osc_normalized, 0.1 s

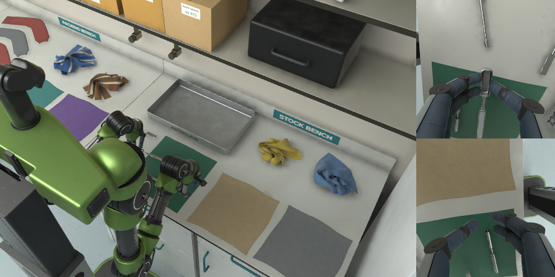R 392 -197 97, 1 0 -100, -100 8 -1, 21, tips 0 -20 146, 12 19 147, -12 19 146. L 452 110 78, -2 -3 -100, 99 13 -2, 12, tips 0 15 144, 12 -14 146, -12 -15 146. Base. Camera -282 -729 1437, 53 35 -77, 54 -84 -1

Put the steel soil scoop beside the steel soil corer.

[0.000, 0.000, 0.000, 0.000, 0.000, 0.000, 0.66, 0.000, 0.000, 0.000, 0.000, 0.000, 0.000, 0.000, 0.000, 0.000, -0.038, -0.082, -0.017, 0.004, -0.009, -0.032, 0.99, 0.000, 0.000, 0.000, 0.000, 0.000, 0.000, 0.000, 0.000, 0.000, 0.000, 0.000, 0.000]
